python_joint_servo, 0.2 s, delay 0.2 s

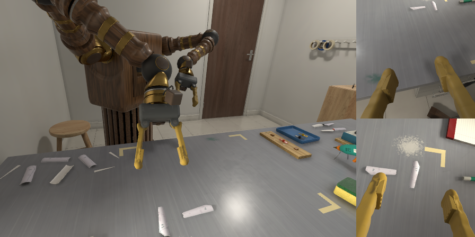R joints 135 46 19 103 -108 -55 -73, 522 -465 117, 35 -45 -82, -78 -62 0, 80. L joints 105 17 66 120 30 36 101, 417 -114 148, 41 -71 -58, -73 -63 26, 55. Torso joints 304. Camera 693 -744 344, -41 83 -37, 89 46 4
right.servo_j([2.359, 0.812, 0.325, 1.803, -1.876, -0.952, -1.267])
right.gripper.move(0.080)
left.servo_j([1.834, 0.299, 1.151, 2.097, 0.523, 0.635, 1.760])
left.gripper.move(0.055)
torso.move(0.304)

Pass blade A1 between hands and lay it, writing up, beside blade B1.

finish()
